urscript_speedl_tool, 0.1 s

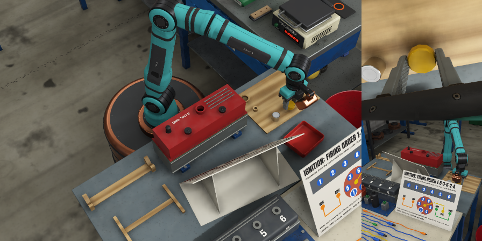R 353 1515 1150, 0 100 0, 81 0 58, 40. Camera 1553, -6 81 58, 100 7 0

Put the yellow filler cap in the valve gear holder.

speedl(in_tool([0.000, 0.000, 0.000, 0.00, 0.00, 0.00]), a=5)
rq_move(185)
